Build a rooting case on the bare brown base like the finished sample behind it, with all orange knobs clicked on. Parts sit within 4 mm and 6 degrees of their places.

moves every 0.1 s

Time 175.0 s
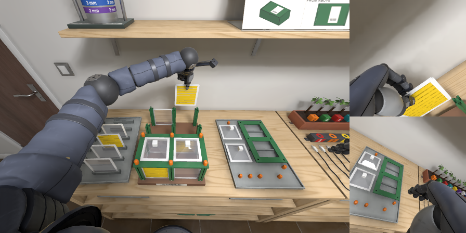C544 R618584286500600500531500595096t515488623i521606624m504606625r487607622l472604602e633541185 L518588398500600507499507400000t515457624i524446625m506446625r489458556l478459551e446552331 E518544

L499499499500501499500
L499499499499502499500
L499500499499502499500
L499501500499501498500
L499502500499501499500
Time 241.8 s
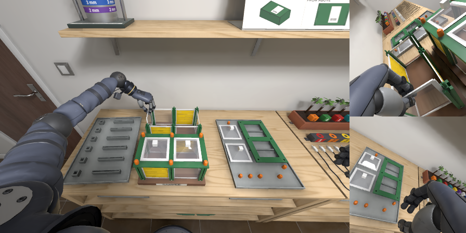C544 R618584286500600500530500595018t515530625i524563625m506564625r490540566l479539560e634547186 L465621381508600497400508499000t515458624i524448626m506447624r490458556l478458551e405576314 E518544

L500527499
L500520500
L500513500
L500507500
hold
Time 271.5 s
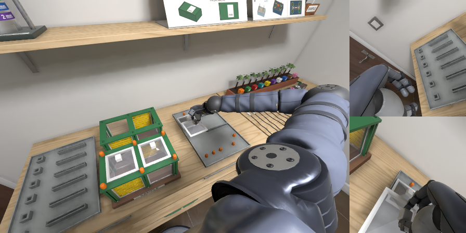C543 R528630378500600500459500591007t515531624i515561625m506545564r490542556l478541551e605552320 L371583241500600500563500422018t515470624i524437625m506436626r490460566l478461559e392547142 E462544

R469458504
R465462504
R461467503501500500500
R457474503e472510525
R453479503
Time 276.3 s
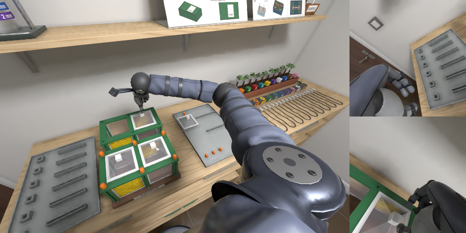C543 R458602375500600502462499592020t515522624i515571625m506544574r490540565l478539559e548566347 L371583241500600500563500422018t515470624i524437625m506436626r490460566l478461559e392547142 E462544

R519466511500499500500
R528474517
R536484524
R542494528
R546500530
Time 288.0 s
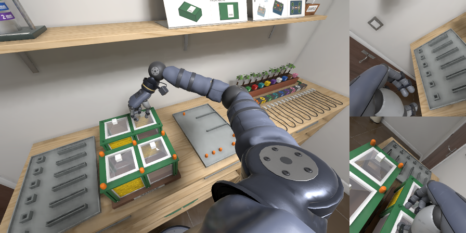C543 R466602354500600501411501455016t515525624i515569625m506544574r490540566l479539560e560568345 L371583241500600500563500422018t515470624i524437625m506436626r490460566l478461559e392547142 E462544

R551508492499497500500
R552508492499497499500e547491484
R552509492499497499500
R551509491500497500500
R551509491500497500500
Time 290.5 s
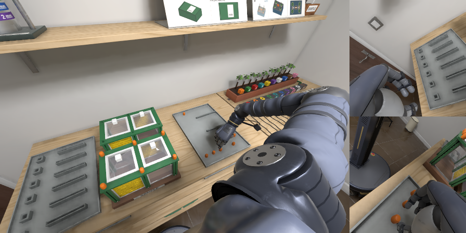C543 R570656353500600500423500437016t515525624i515569625m506544574r490540566l479539560e605553319 L371583241500600500563500422018t515470624i524437625m506436626r490460566l478461559e392547142 E462544

hold
R500503500
R500507500
R500511500
R500513501
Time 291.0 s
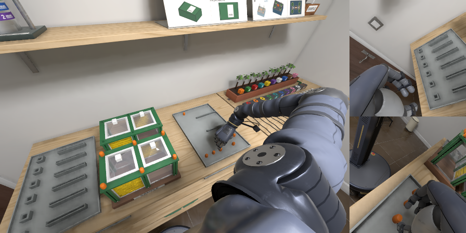C543 R569658353500600500423500437016t515525624i515569625m506544574r490540566l479539560e605555320 L371583241500600500563500422018t515470624i524437625m506436626r490460566l478461559e392547142 E462544

R500513500
R500512500t500503500i500497500
R500509500t500504500i500496500
R500506500
R500503500t500503500i500496500
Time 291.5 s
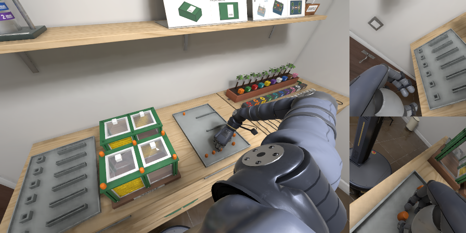C543 R569664353500600500423500437012t515528624i515566625m506544574r490540566l479539560e603559321 L371583241500600500563500422018t515470624i524437625m506436626r490460566l478461559e392547142 E462544

Rt500503500i500496500
Ri500496500
Rt500503500i500497500
Rt500501500
Rt501505499i501494499m500500499r500500499l500500499
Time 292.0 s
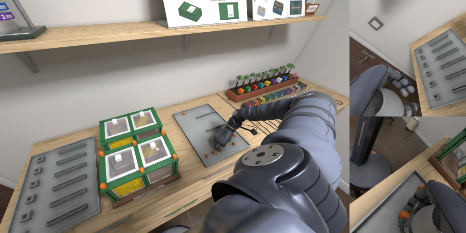C543 R569664353500600500423500437006t515531624i515562625m506544574r490540566l479539560e603559321 L371583241500600500563500422018t515470624i524437625m506436626r490460566l478461559e392547142 E462544

Rt501509498i502490497m500500497r500500497l501500497
Rt501510497i502490496
R500499500t500511497i501490497m500500497r500500497
R500495500t501511497m500500497r500500497l501500498
R498489500m500500497l500500498
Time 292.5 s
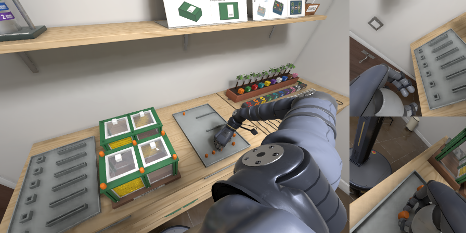C543 R569664353500600500423500437004t515533624i516560625m506544571r490540563l479539557e603558321 L371583241500600500563500422018t515470624i524437625m506436626r490460566l478461559e392547142 E462544

R493480500m500500497r500500497l500500498
R487473500m500500497r500500497l500500498
R479467500
R471462500t501510497m500500497r500501497l500501498
R467460499
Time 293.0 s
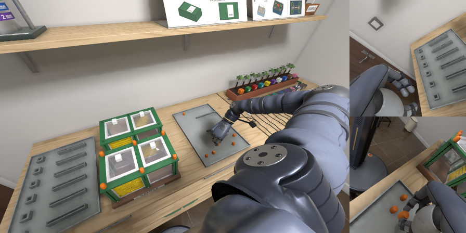C543 R560648353500600500423500437004t515533624i516560625m507544566r490540558l479540553e606551318 L371583241500600500563500422018t515470624i524437625m506436626r490460566l478461559e392547142 E462544

R465460500499500501500
R463460500t501509498m500501498r500501499l500501499
R463460500
R463461500
R461464499i501492497m500500499r499501499l500501499
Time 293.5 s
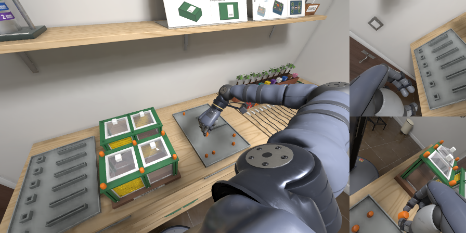C543 R540626353500600500423500437005t515533624i516560625m507545563r490541557l478541552e606550318 L371583241500600500563500422018t515470624i524437625m506436626r490460566l478461559e392547142 E462544

R457470498t500507498i501493498
R454477497t500506498i501495498
R450483497t500505498m500500501r500501501l501499501
R448486496m500500502e474517524
R447488495500500501500t500509498i501491498e470516524
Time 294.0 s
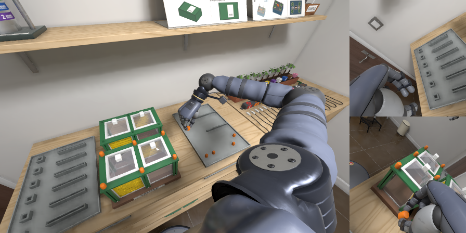C543 R515614351500600499423500437005t515532624i516560625m507545564r490542557l478541552e597558328 L371583241500600500563500422018t515470624i524437625m506436626r490460566l478461559e392547142 E462544

R446488495t501510497i502490497m499500500e467514524
R447489495m500500499r500500499l500501499
R447489496t501511497i502489496
R447492495
R447495494499500501500
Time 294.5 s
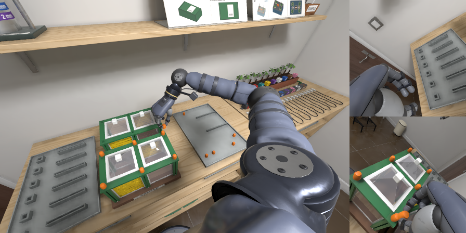C543 R485608349500600499423499436004t515533624i516560625m507545563r490542556l478542551e576566340 L371583241500600500563500422018t515470624i524437625m506436626r490460566l478461559e392547142 E462544

R447499492
R447503491
R447505491e453505509
R447507491e453504506
R447507492e452504503
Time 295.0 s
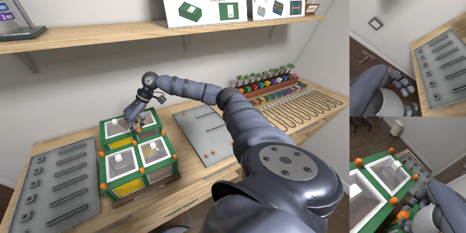C543 R456610344499600498423498436004t515533624i516560625m507545563r490542556l478542551e549570346 L371583241500600500563500422018t515470624i524437625m506436626r490460566l478461559e392547142 E462544

R447508491
R447507491
R447507491
R451507492
R456506492
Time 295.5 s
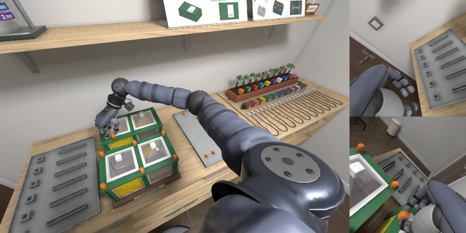C543 R428614339499600498423498436004t515533624i516560625m507545563r490542556l478542551e521572343 L371583241500600500563500422018t515470624i524437625m506436626r490460566l478461559e392547142 E462544

R465505494
R476503496
R489502499
hold
R501500500500500501500
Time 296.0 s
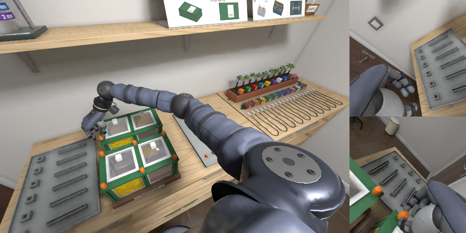C543 R416616337499600498423498436004t515533624i516560625m507545563r490542556l478542551e510572339 L372583241500600500563500422018t515470624i524437625m506436626r490460566l478461559e392547142 E462544

Rt502511497m500500499
hold
R500501500
R500502500e501498501
R500504501e500497501
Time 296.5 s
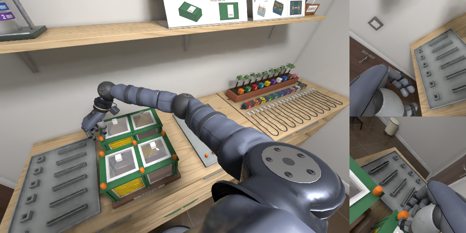C543 R416616337498600498423498436004t516533624i516560625m507545562r490542556l478542551e510572339 L371583241500600500563500422018t515470624i524437625m506436626r490460566l478461559e392547142 E462544

R500505501e500502499
R500507500e500505498
R500507499e500503499
R500505499
R500503500t501508498i501492498
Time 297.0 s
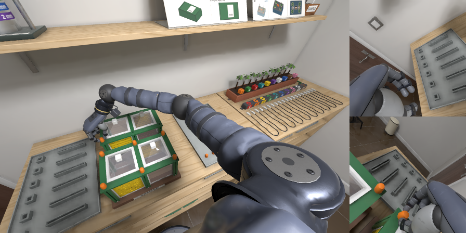C543 R416619337498600498423498436004t516533624i516560625m507545562r490542556l478542551e510573339 L371583241500600500563500422018t515470624i524437625m506436626r490460566l478461559e392547142 E462544

Rt500503499i500497499
Rt500499500i500501500
R500500500t500498500i500502500
Rt500497500i500503500
Rt500496500i500504500
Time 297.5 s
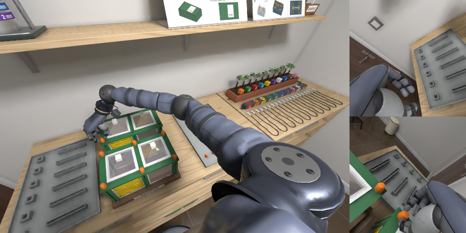C543 R416620337498600498423498436008t516531624i516562625m507545562r490542556l478542551e510573339 L371583241500600500563500422018t515470624i524437625m506436626r490460566l478461559e392547142 E462544

Rt500496500i500504500m500499505r500500503l501498502
Ri499504500m500499506r500499504l500499503
Rm500501507r500498507l501498506
Rm500500506r500499504l500499504
R500499500m499500505r500500504
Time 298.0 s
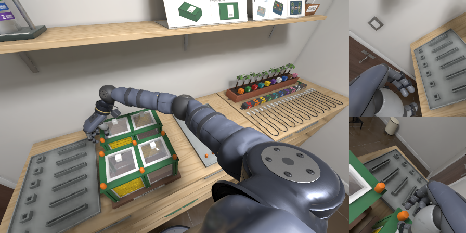C543 R416620337498600498423498436014t516527624i515567625m507545570r490541562l479540556e510573339 L371583241500600500563500422018t515470624i524437625m506436626r490460566l478461559e392547142 E462544

R500495500m499499504r500500502l500500502
R501490500r500499503
R504489503r500500502
R507491507m500500501r500500502l500500501
R509495508r500500501
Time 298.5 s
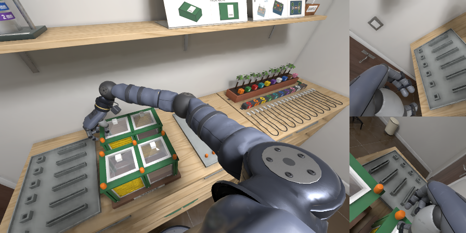C543 R417616339498600498423498436014t515527624i515568625m506543574r490541566l478540558e511572340 L371583241500600500563500422018t515470624i524437625m506436626r490460566l478461559e392547142 E462544

R509499508
R506504506l501500501
R502507503
R501510502
R502514502
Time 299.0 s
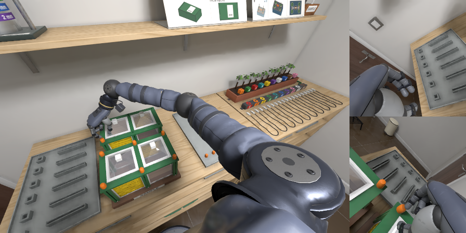C543 R419616341497600498423497436014t515527624i515567625m506543574r490540566l479539559e513572340 L371583241500600500563500422018t515470624i524437625m506436626r490460566l478461559e391547142 E462544

R502517504
R502519505
hold
R502517504
R501510502
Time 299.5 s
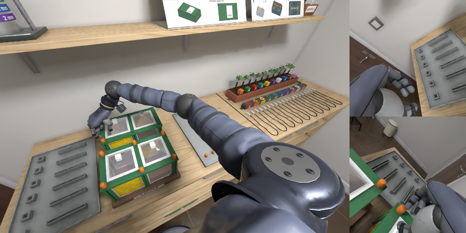C543 R419616342495600497423495436014t515527624i515567624m506543574r490540566l479539560e513574341 L371583241500600501563500422018t515470624i524437625m506436626r490460566l478461559e391547143 E462544

R500503501i499501501
R500498500i499501501
R499495499i499501501
R495496494i500500501
R491499490i500499500
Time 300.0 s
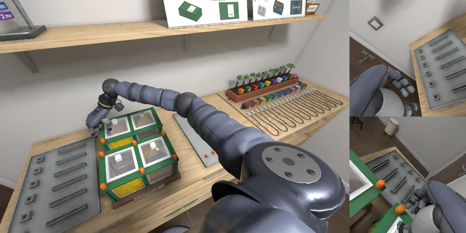C543 R419615341498600498423497437014t515527624i514569626m506543574r490540566l479539560e512572340 L371583241500600500563500422018t515470624i524437625m506436626r490460566l478461559e392547142 E462544

R491504490
R494509494t500503500i501492499e496500498
R497513497t500504500
R499513500
R500509500t499504500
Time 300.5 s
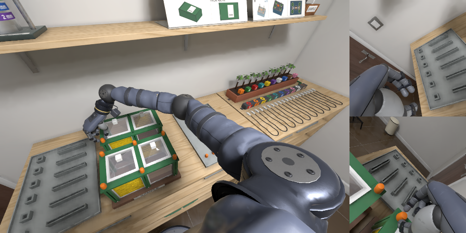C543 R416620337498600498423498436007t516530624i516561625m506543574r490540566l479539560e510573338 L371583241500600500563500422018t515470624i524437625m506436626r490460566l478461559e392547142 E462544

R500503500t500501500i499500500
Rt500503499i500496499m500500499r500500499
Rt500507498i501492498m500500497r500500497l500500498
Rt501510497i502489496
R500499500i502491497m500500497r500500497l501500497
